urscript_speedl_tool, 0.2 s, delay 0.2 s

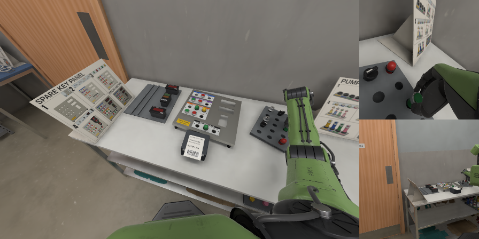R 606 521 397, 0 100 0, 97 0 -25, 22, tips 15 28 125, 24 65 126, 7 66 126, -10 41 59. Base. Camera 583, 0 76 65, 100 0 0

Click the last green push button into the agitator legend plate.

speedl(in_tool([0.030, -0.074, -0.116, -0.01, 0.00, -0.32]), a=5)
rq_move(235)
set_thumb([0.000, 0.000, 0.000])
set_index([0.000, 0.000, 0.000])
set_middle([0.000, 0.000, 0.000])
set_ring([0.000, 0.005, -0.008])
set_base([0.000, 0.000, 0.00])
